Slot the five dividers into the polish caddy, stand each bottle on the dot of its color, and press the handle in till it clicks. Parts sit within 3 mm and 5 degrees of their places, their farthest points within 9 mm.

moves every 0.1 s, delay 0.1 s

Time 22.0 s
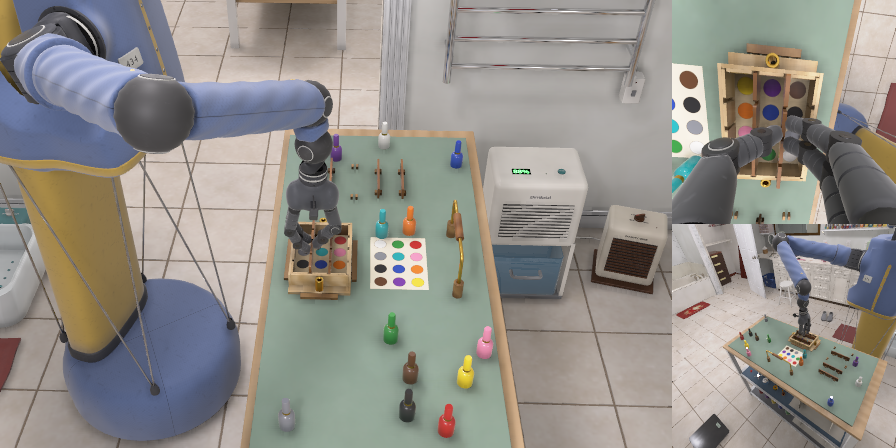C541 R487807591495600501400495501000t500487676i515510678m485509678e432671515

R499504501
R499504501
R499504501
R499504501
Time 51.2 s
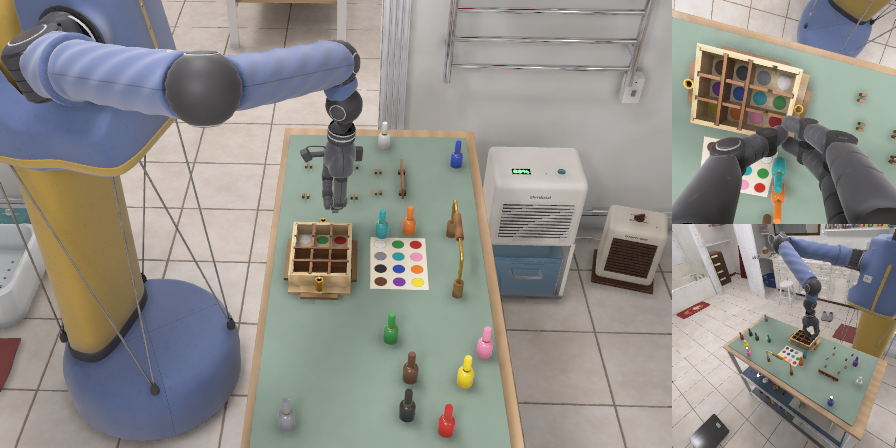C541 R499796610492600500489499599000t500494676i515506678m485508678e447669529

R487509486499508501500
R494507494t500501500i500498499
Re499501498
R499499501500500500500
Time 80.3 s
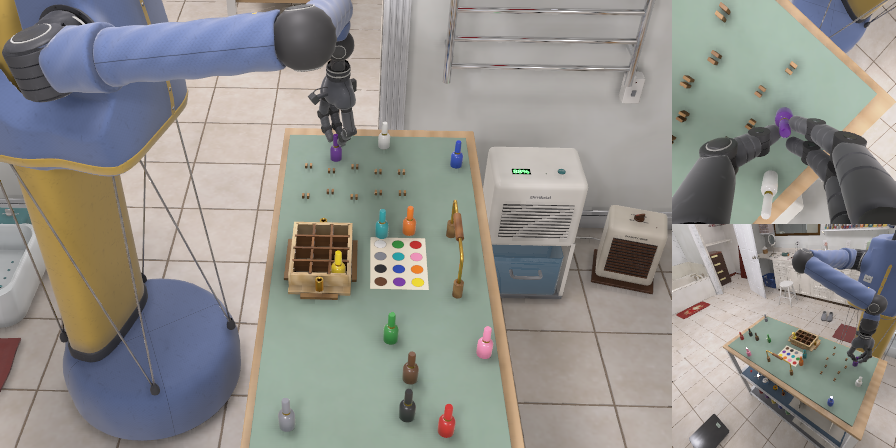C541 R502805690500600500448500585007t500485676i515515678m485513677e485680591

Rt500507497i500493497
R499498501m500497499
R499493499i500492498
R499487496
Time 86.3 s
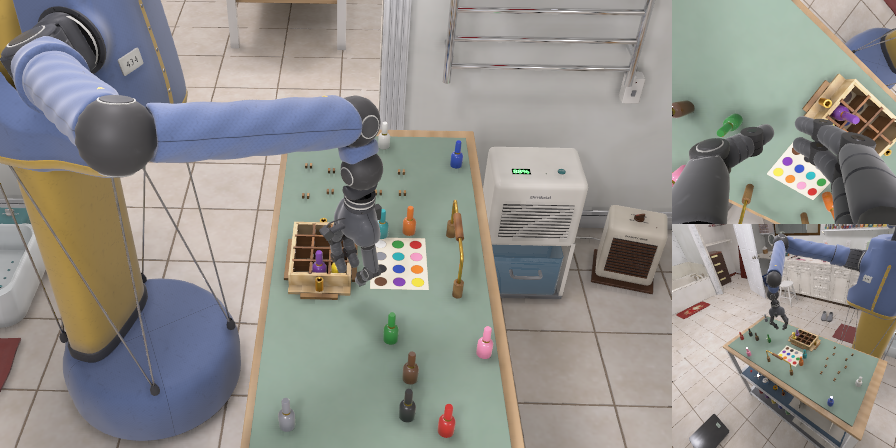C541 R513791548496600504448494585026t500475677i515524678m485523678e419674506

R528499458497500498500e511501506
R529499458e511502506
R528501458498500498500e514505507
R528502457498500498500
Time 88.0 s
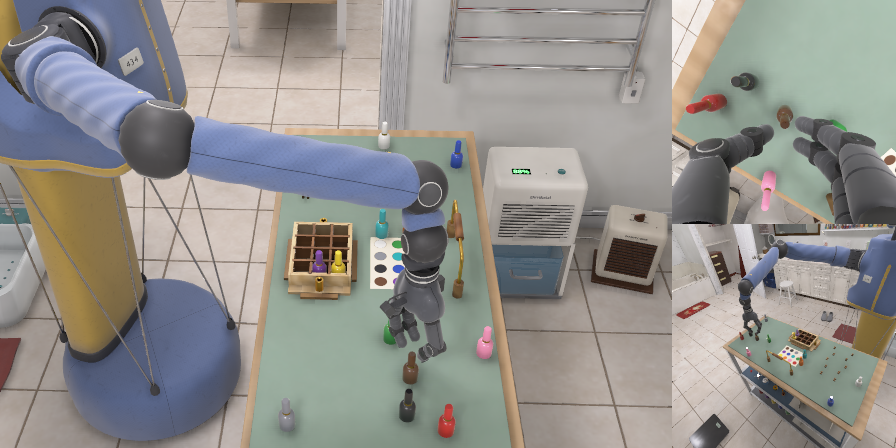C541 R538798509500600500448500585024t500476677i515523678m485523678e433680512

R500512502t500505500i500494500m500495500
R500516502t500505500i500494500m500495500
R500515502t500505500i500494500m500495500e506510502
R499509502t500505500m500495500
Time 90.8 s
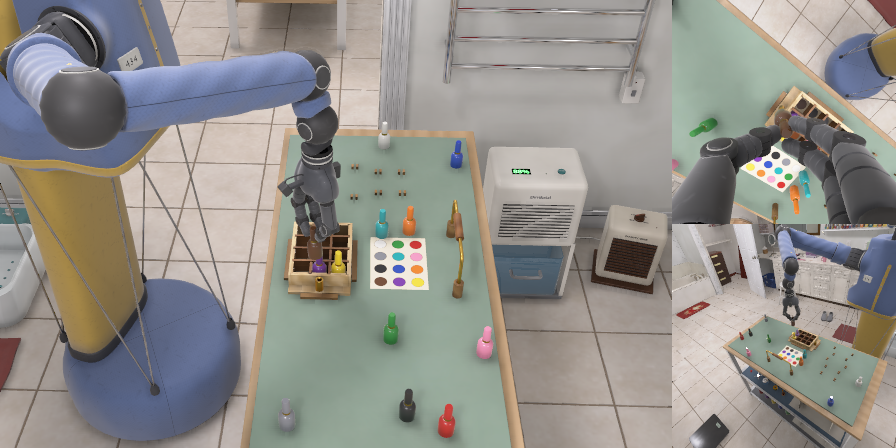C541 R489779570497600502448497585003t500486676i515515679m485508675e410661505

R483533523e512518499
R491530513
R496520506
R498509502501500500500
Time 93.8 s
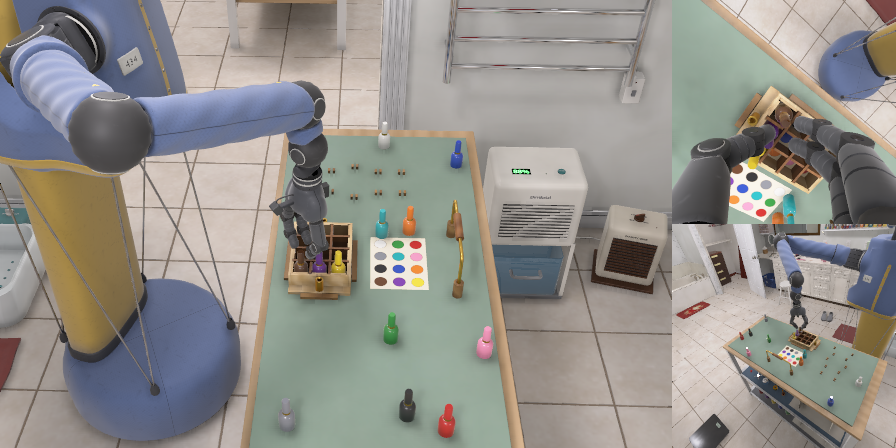C541 R485796579494600504448493585022t500476676i515523678m485519676e417671505

R539484527e534488526
R544492530499500499500e539493529
R545497531499500498500
R545499531i500499500
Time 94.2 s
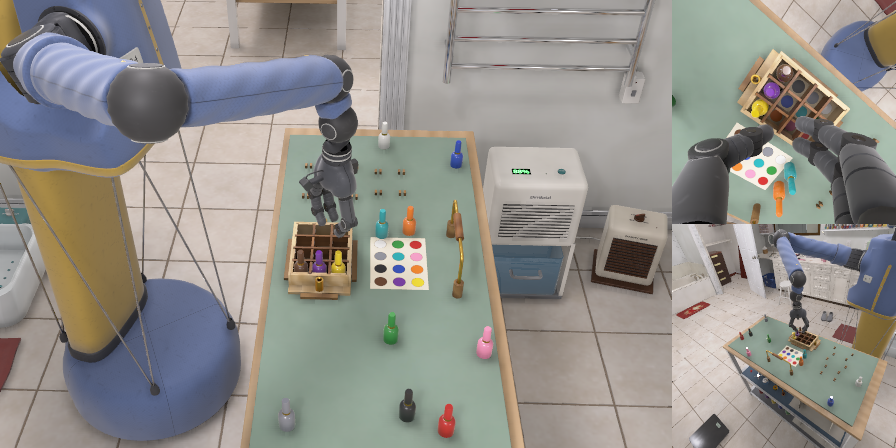C541 R502790590495600503448495585026t500475676i515524678m485523678e430666516

R545500530499500498500
R545499530499500498500e537502534
R544500531499500498500e536502536
R545501532499500498500e535506536
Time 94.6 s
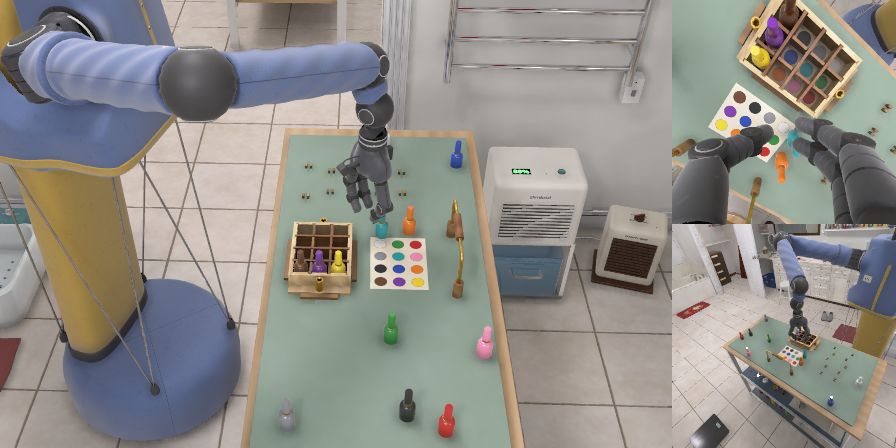C541 R521791602497600502448497585026t500475676i515523678m485523678e447666530

R545503531499500497500e533508536
R542507528e531510535
R537509525499500498500
R525511518
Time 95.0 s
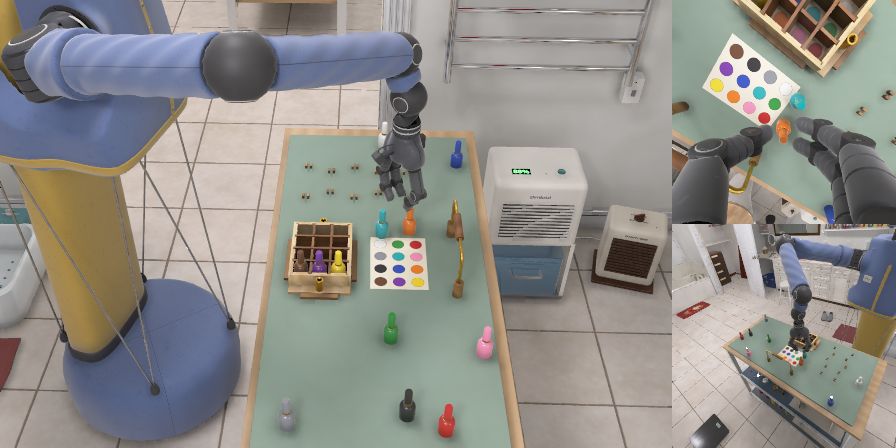C541 R539793614498600500448499585026t500475676i515523678m485523678e461668546

R513511510
R504507503
hold
hold
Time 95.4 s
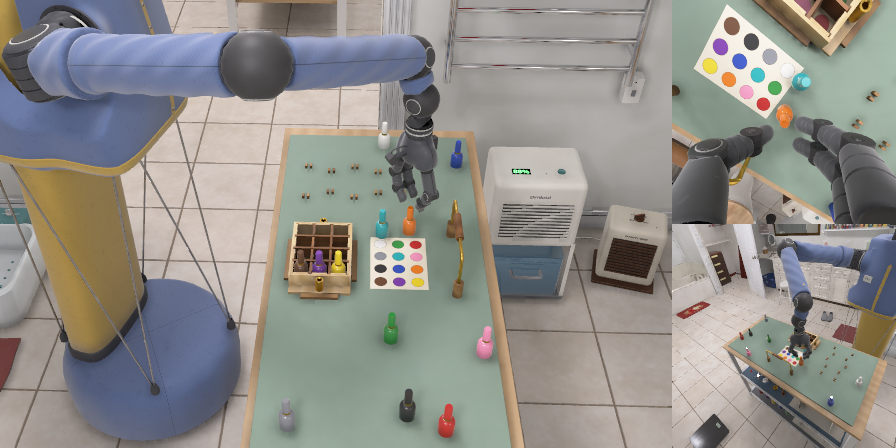C541 R545797618499600500448500585026t500475676i515523678m485523678e467671553

hold
R500502502t500503500i500496500m500496500
R500507502t500504500i500495500
R499513501t500504500i500495500m500495500
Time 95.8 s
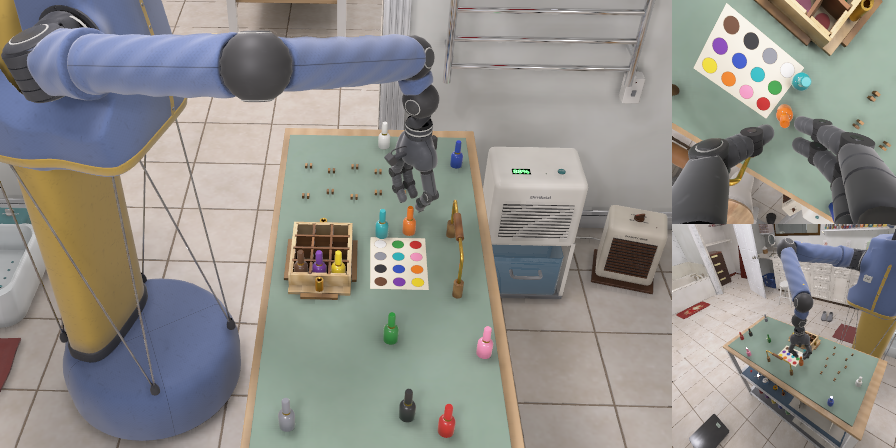C541 R545798618500600500448500585022t500476676i515521678m485521678e467672553

R499517501t500504500i500495500m500495500
R499516501500500499500t500504500i500495500m500495500
R499510502t500504500i500495500m500495500
Rt500504500i500496500m500496500
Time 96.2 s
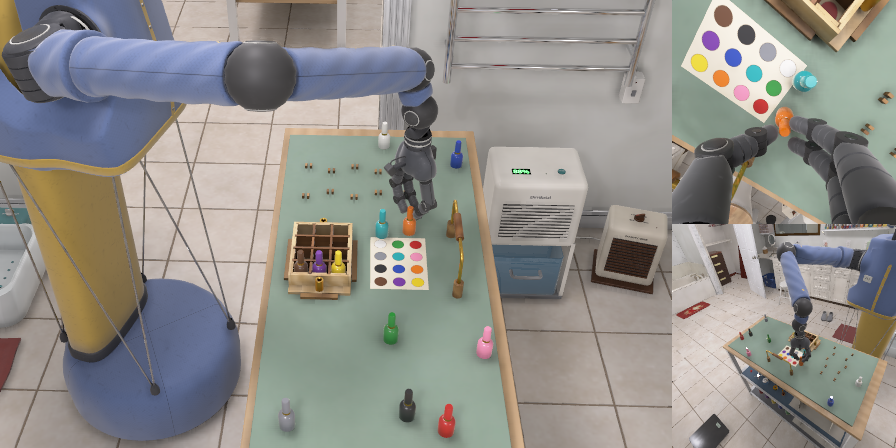C541 R545805618500600500448500585012t500481676i515516678m485515678e468676553

R499500502t500504500i500499500
Rt500502499i500498499m500499499
Rt500504498i500495498m500497499
R499498501t500506497i500492497m500495498
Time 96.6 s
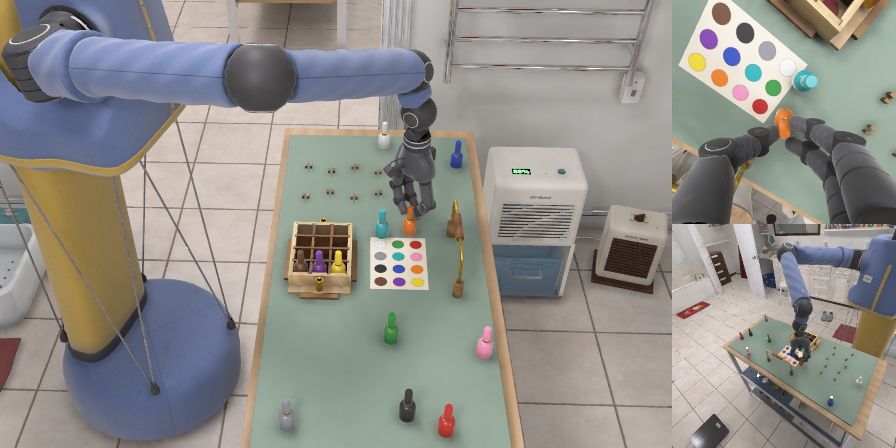C541 R545805618500600500448500585007t500484676i515515678m485512677e468677552

R499493501
R498485500t500507498i500492497m500496499e498492501
R496472499500500501500m500498499e494484499
R492461496i500491497e489478495
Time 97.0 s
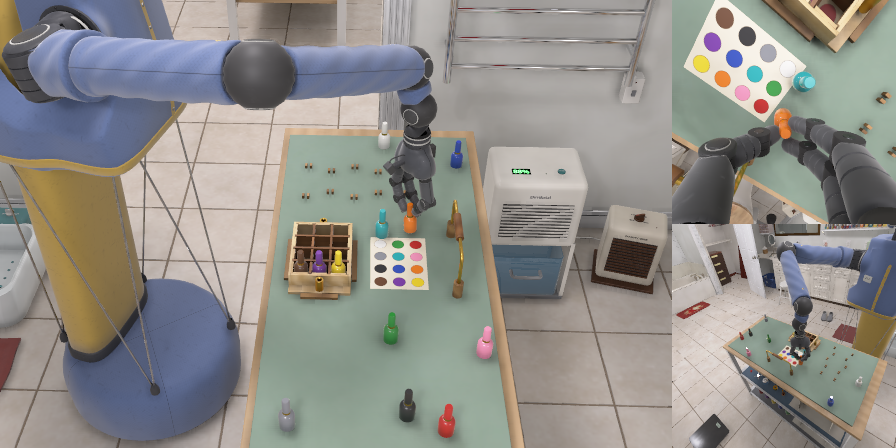C541 R544800617500600500448500585003t500485676i515514678m485507676e467673552

R484458490501500501500i500490497m500499500e482478485
R475463483e477480478
R467474476501500502500e473486471
R462484473e471492468
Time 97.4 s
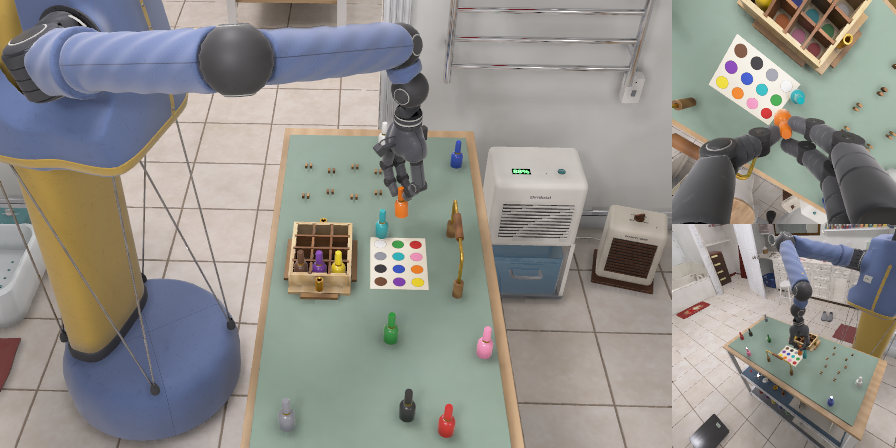C541 R537786612500600501448499585002t500485676i515514679m485506676e460665546

R460494471501500502500e470498466
R458501471501500502500e470502466
R458505471501500503500
R459507472
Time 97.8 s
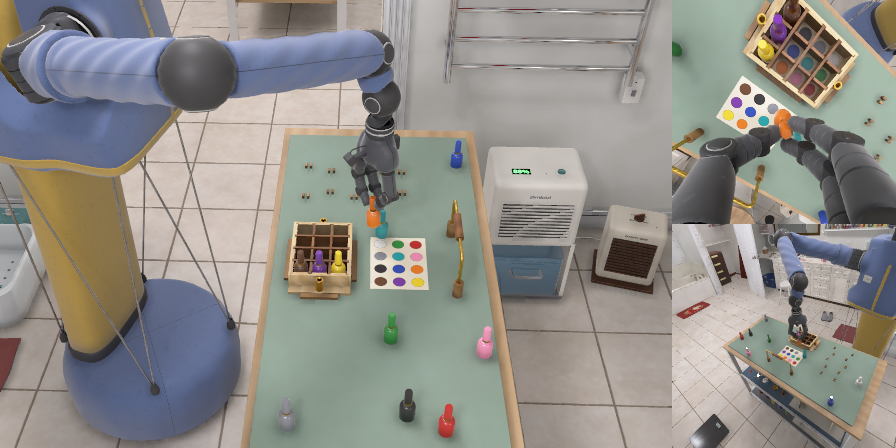C541 R518785598497600503448496585002t500485676i515514679m485506676e443663528

R462511474
R467514478500500502500
R479515486t500505499i500491497
R490512494t500502500i500493498m500503501e495507493
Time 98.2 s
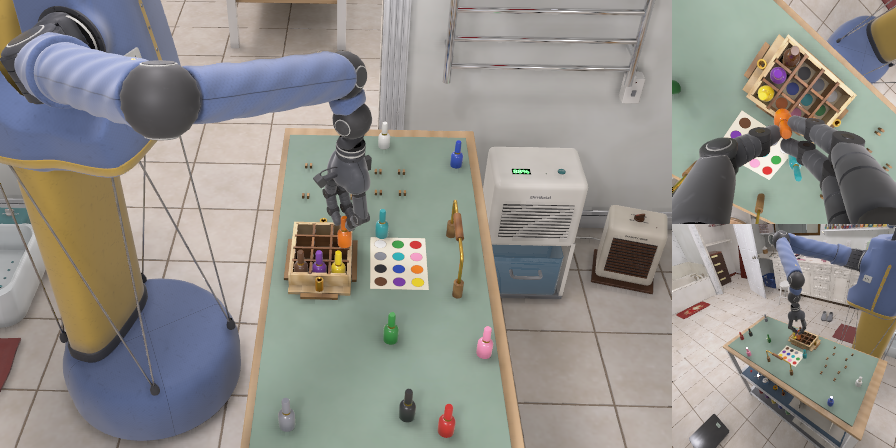C541 R505791588495600504448494585002t500485676i515514679m485506676e433667517

R497506499t500502499
R498501501i500494498
Rt500502499i500495498m500502501
Rt500503499
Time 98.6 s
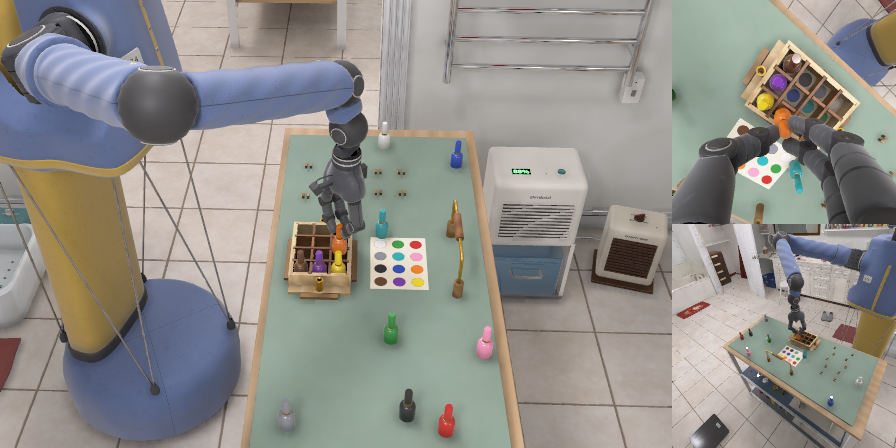C541 R504793588495600503448494585005t500484677i515514679m485509677e433667517

Ri500494498m500500501
Rt500504499
R500500501500500499500m500499500
R499503501501500497500
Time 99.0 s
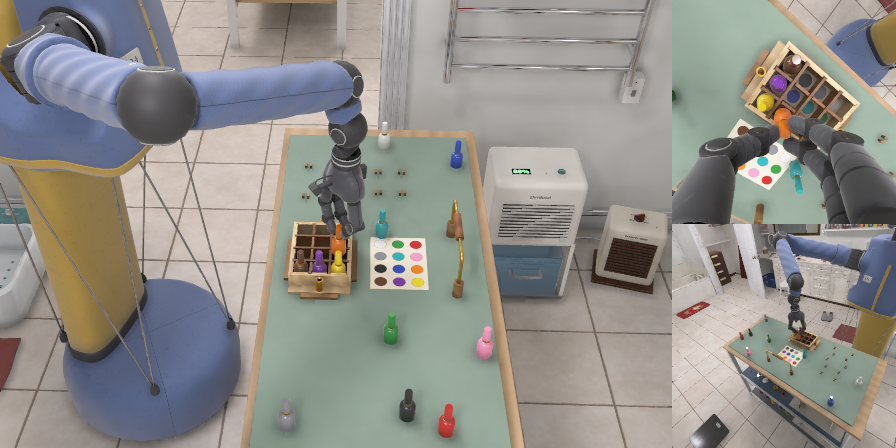C541 R504793587495600503448494585005t500484677i515514679m485509678e433667517

R497507501501500497500t500502499i500495498m500501500
R497512501
R499515501
R500516502t500503499
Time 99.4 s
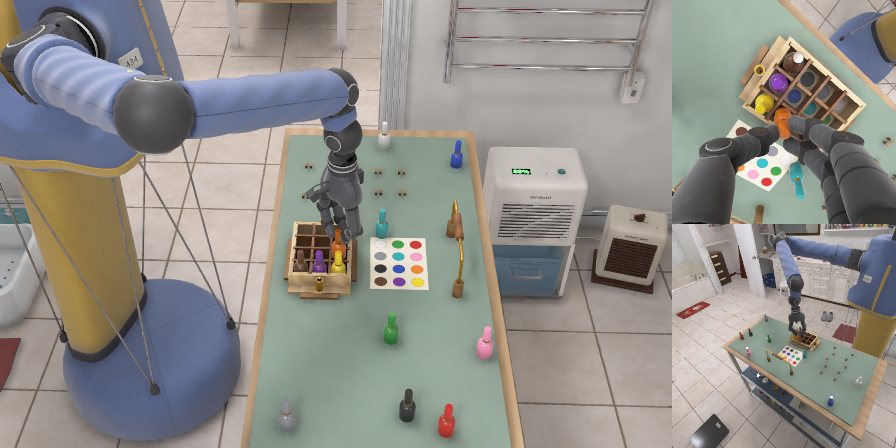C541 R503798587498600504448495585006t500484677i515514679m485510678e432671515

R500513502
R500510501500500499500
R499505501
hold
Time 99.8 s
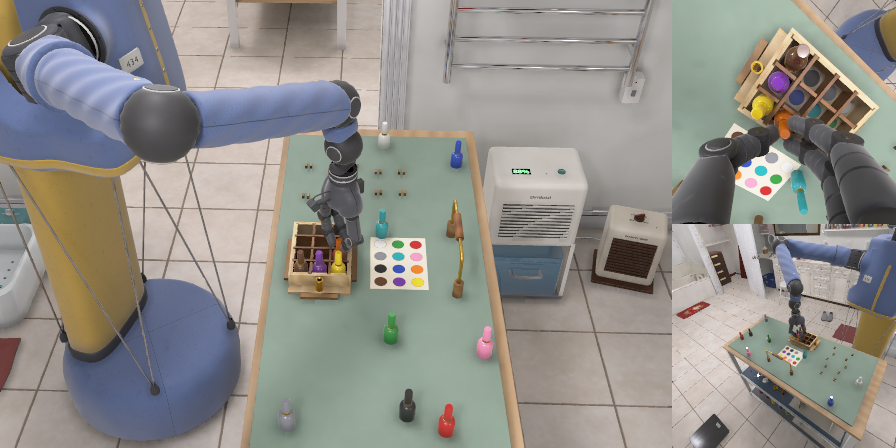C541 R504803587498600504448495585005t500484677i515513679m485510678e433674515

hold
hold
Rt500502499i500496498
Rt500501500i500499500
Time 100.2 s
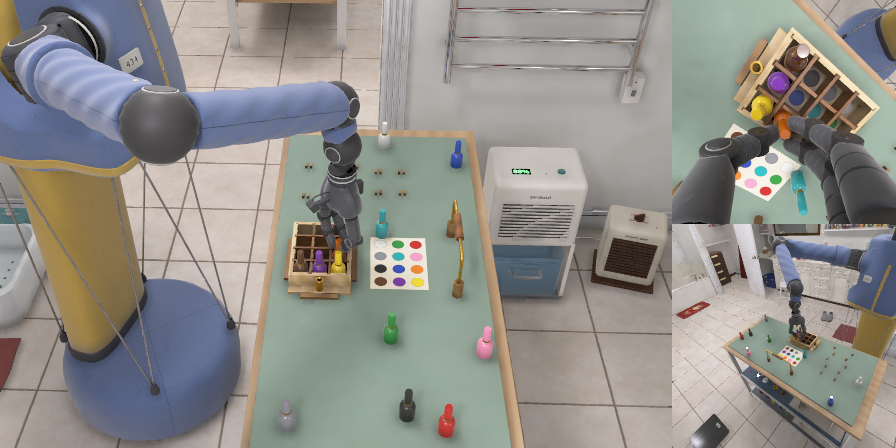C541 R503803587498600504448495585005t500484677i515513679m485510678e433675514

Rt500499500i500501500m500501500
Rt500498500i500502500m500503500
Rt500496500i500503500m500504500
Rt500495500i500504500m500505500
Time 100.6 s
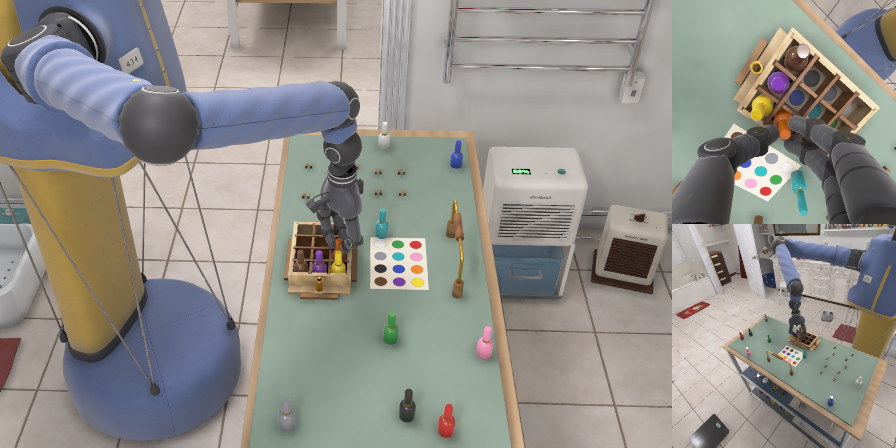C541 R503803587498600504448495585009t500482677i515515679m485512678e433675514

Rt500492500i500509500m500511500
Rt500495499i500507499
hold
hold
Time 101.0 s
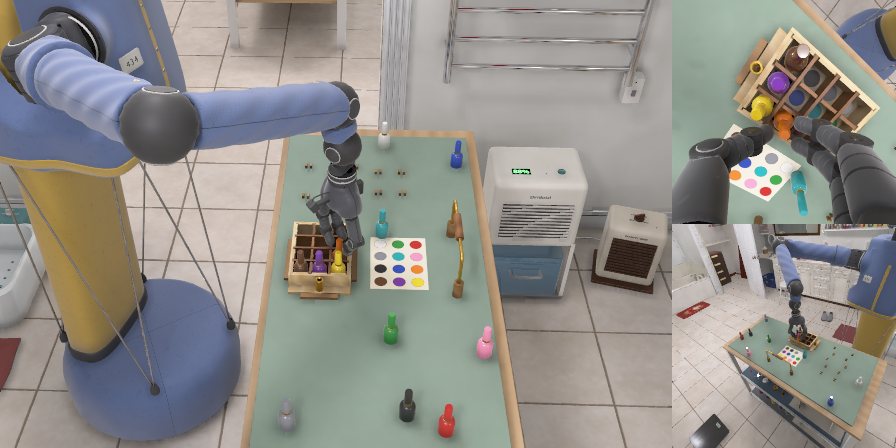C541 R503803587498600504448495585025t500475676i515523678m485522678e433675514

hold
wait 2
R500492502e499495501
R501486503t500500501e499491502
R507481511
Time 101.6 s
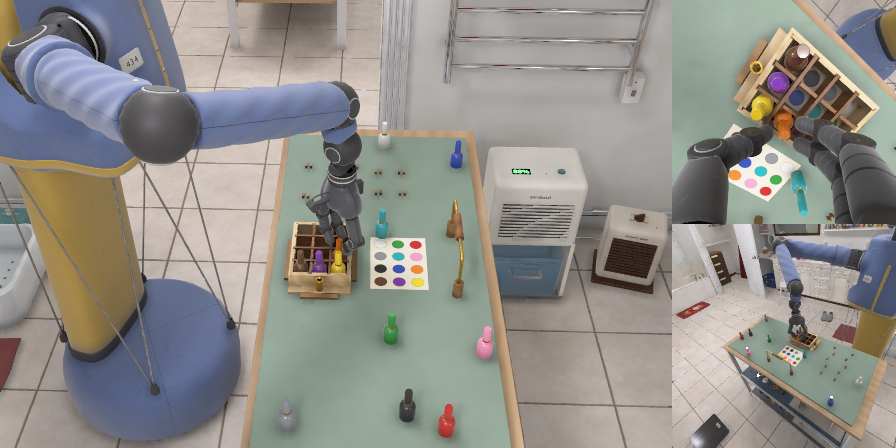C541 R504802587498600504448495585026t500475676i515524678m485523678e433672515

R514482521
R524485533
R531489540e535495533
R534492544499500500500e538496538
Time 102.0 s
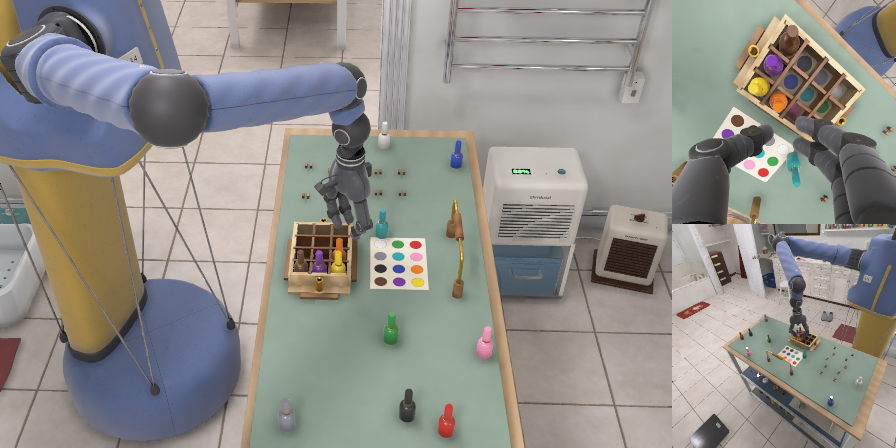C541 R511795597498600504448495585026t500475677i515524678m485523678e443669525

R534494544e537500538
R533495544e535502538
R533496544e533502539
R533497544499500499500
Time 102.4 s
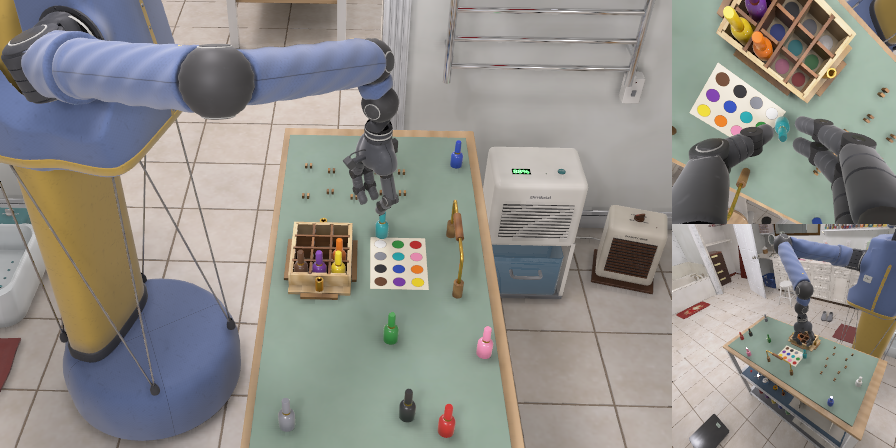C541 R524793613498600503448496585026t500475677i515524678m485523678e455668537

R533497544
R534497544
R533498544e527505544
R533498544499500498500
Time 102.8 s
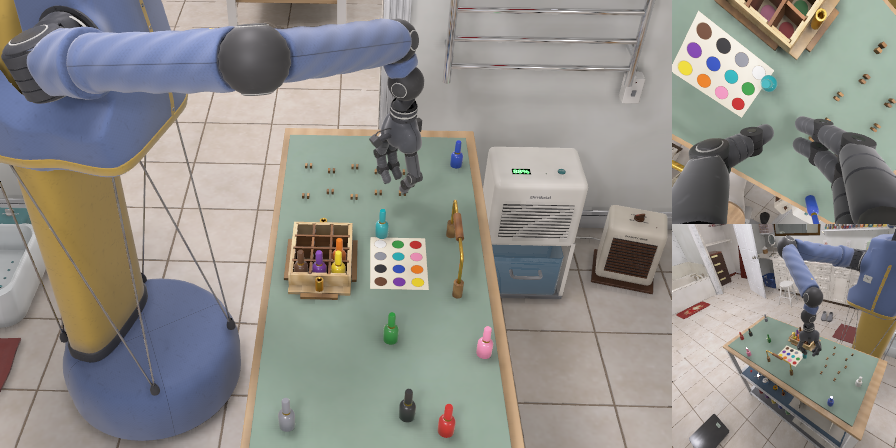C541 R538793631498600502448497585026t500475677i515524678m485523678e468669556

R533497544
R533497544
R534497543
R534499543499500499500e520508556
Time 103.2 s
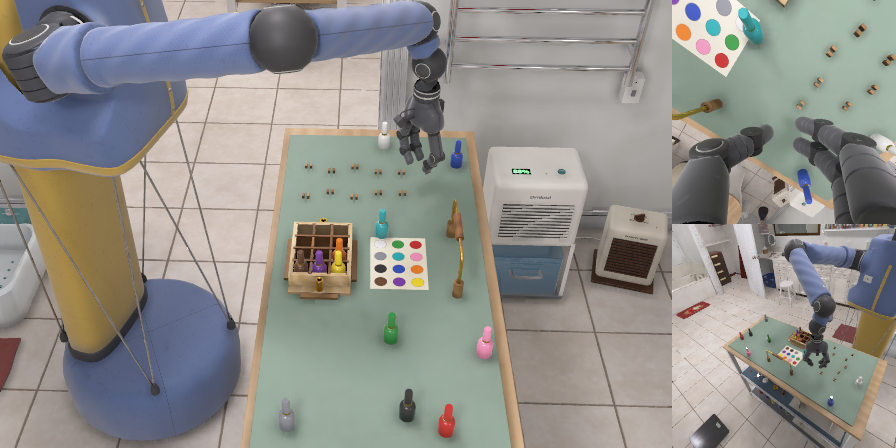C541 R555792651499600502448498585026t500475677i515524678m485523678e480672582

R533500544e518509559
R533500544e516512560
R533501543e514516561
R532504541499500498500
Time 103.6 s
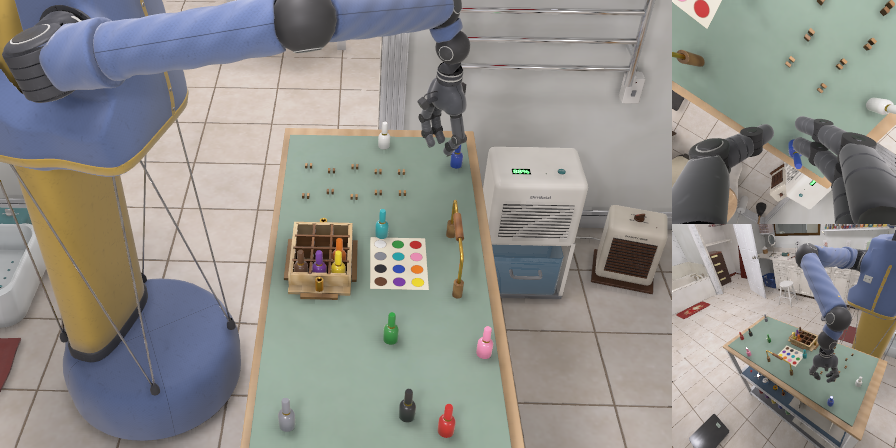C541 R569792669498600501448498585026t500475677i515524678m485523678e487676607

R528508537
R519511526
R510510514
R504506505
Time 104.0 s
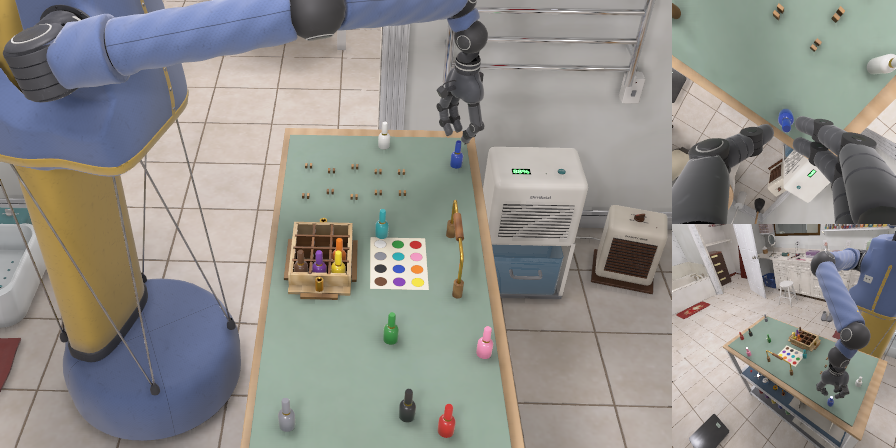C541 R580796682499600500448500585026t500475677i515524678m485523678e489683625

hold
hold
hold
hold
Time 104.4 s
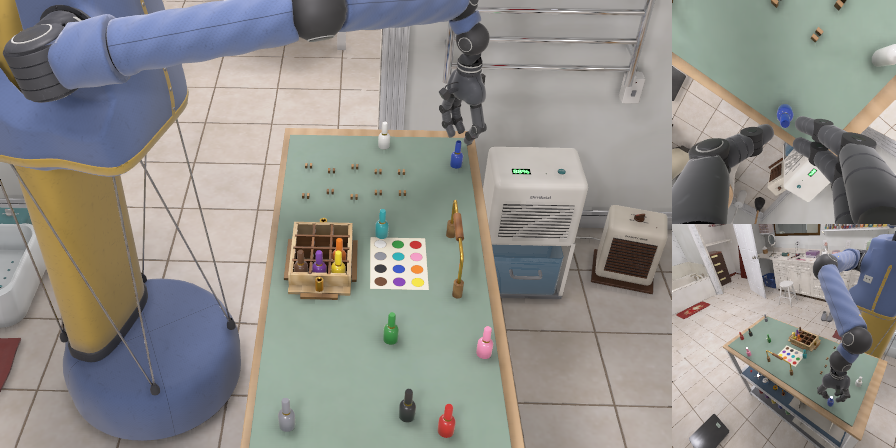C541 R580797683500600500448500585026t500475677i515524678m485523678e489683625

hold
R498499499
R497499498
hold
hold
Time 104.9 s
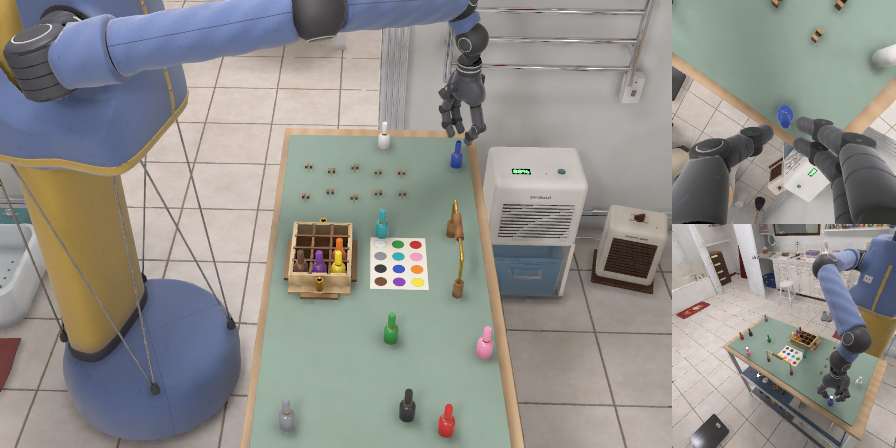C541 R580797683500600500448500585026t500475677i515524678m485523678e489683624

hold
R499502501t500505500i500496500m500497500
R499506501t500506500i500495500m500496500
R499513502t500506500m500496500
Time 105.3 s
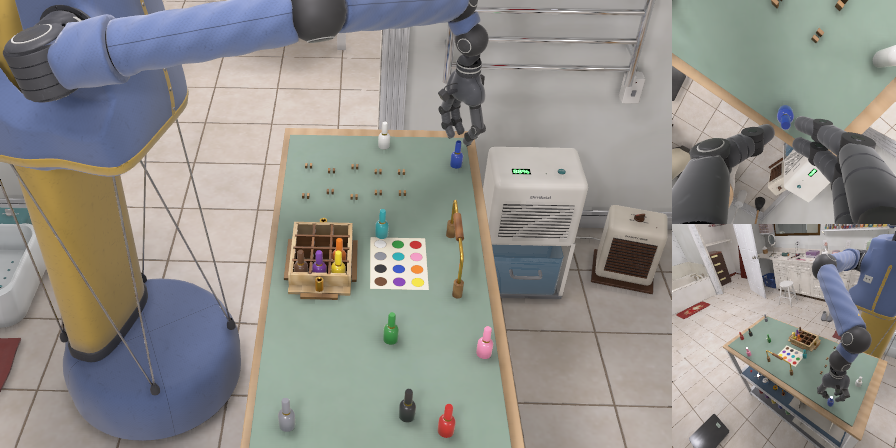C541 R580799683500600500448500585020t500479677i515521678m485521678e490684624

R500517502t500506500i500495500m500496500
R500515501t500506500i500495500m500496500
R499510500i500495500m500496500
R499504500500500500500t500501500i500495500m500496500
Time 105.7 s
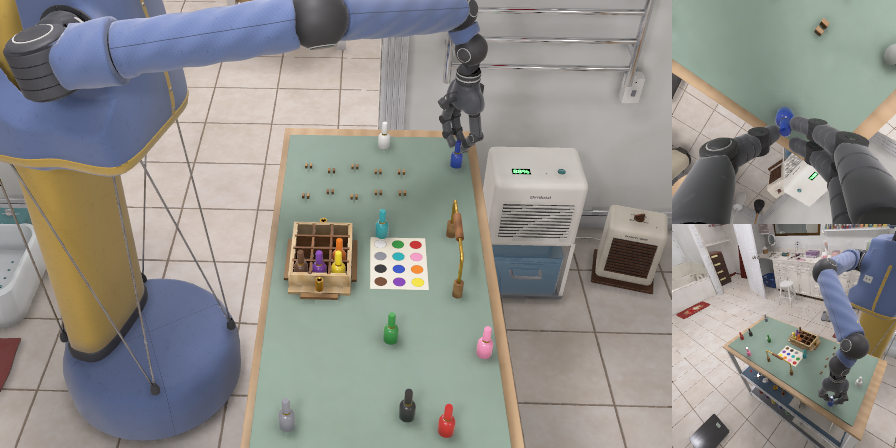C541 R580805683500600500448500585010t500485677i515517678m485517678e490688625

Rt500501499i500499499m500499500
R499499501t500505498i500497499m500499499
Rt500509497i500495498m500497499
Rt500510496i500493497m500495498
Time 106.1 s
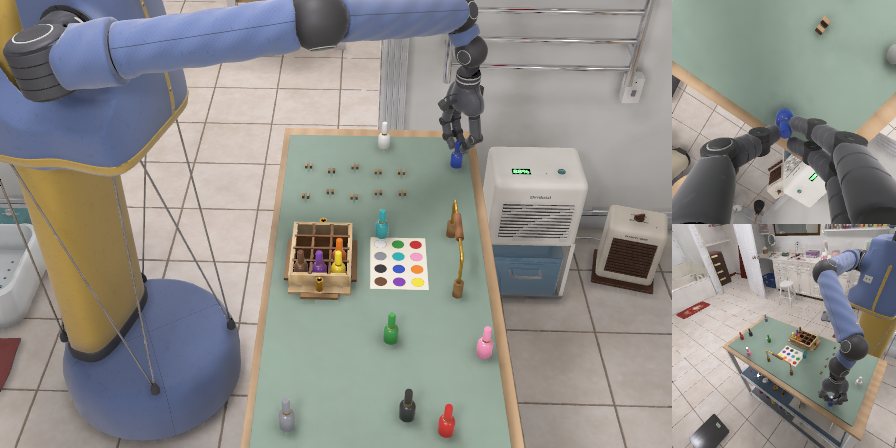C541 R580806683500600500448500585006t500486676i515516678m485514677e490689625

Ri500492497
R498495499t500507497i500491497
R497489498
R491482491i500490497
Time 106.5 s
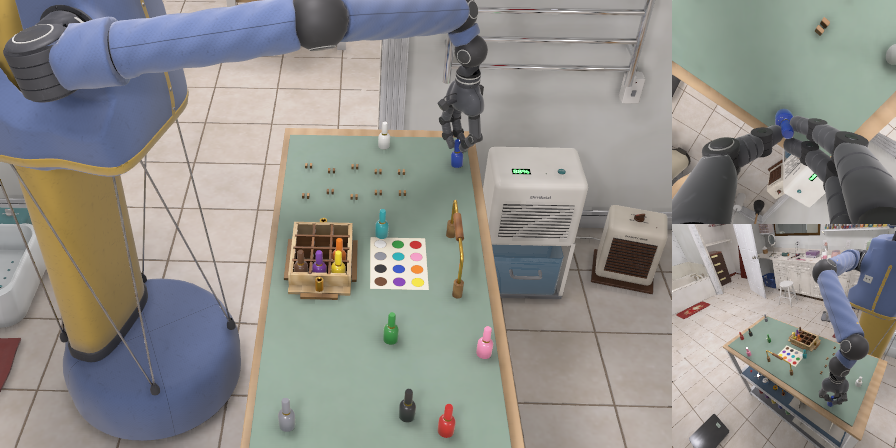C541 R580805683500600500448500585003t500488676i515517678m485510676e490689625

R480478480
R471478469e493476453
R465480462500500501500e490477447
R462483460501500502500e488482444
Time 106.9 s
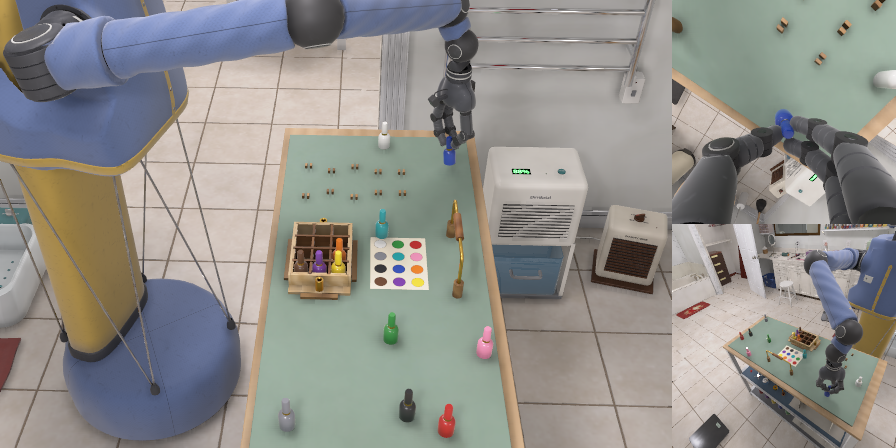C541 R572797674501600500448501585003t500488676i515517679m485510676e488680612

R462486460e486486444
R462488460e484487447
R462488460
R462489460500500502500
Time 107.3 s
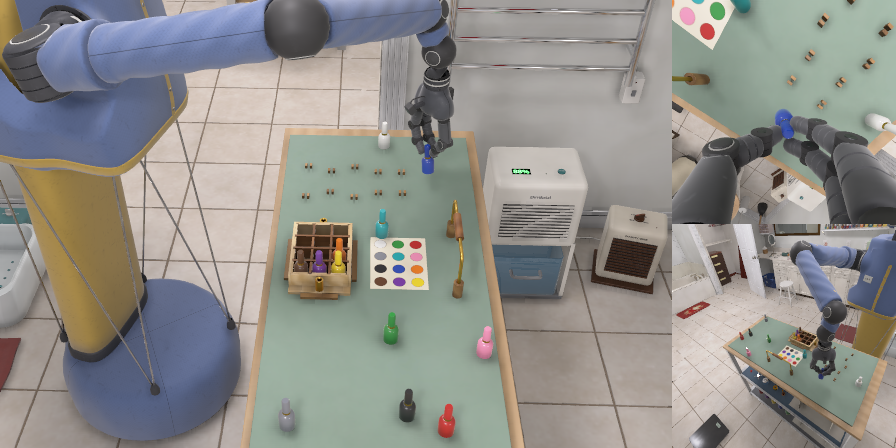C541 R556791657500600501448499585003t500488676i515517679m485510676e482672587

R462489460
R462489460500500502500e477491454
R462489460501500502500e474490455
R462490460
